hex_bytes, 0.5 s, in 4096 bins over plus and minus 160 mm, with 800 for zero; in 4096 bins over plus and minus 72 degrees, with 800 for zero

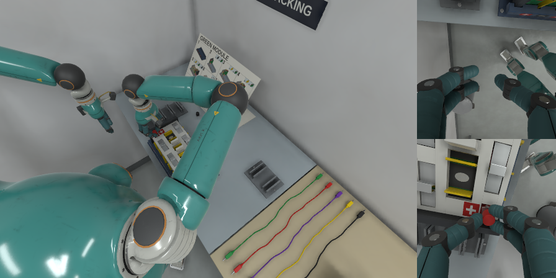R -232 630 444, 0 100 0, -64 0 -77, 6, tips 0 -12 145, 12 11 147, -12 11 146. L -396 583 433, -1 100 0, 60 0 -80, 20, tips 0 19 146, 12 -18 147, -12 -18 146. Base. Camera 770, -2 84 54, 100 2 0

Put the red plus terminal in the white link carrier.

8067F58657FE80E82BFFF800800800800800800800800800800800800800800800D7E800800800800800800800800800800800800
